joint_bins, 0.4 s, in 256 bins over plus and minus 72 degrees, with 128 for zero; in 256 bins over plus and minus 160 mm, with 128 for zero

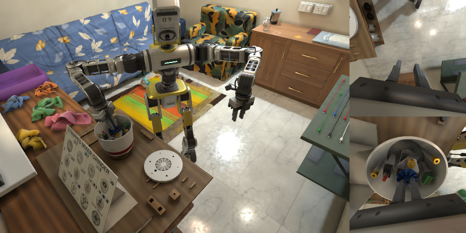R joints 86 96 -83 120 -80 80 -32, 339 -376 206, 14 21 -97, -83 56 0, 14. L joints 102 42 -96 84 -81 93 51, 508 232 249, 0 0 -100, -17 99 0, 33. Torso joints 399. Base. Camera 1150 -238 927, -73 17 -67, 26 97 -3

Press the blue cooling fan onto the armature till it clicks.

126 128 126 128 126 124 127 0 128 128 128 128 128 128 128 76 128 128 128 128
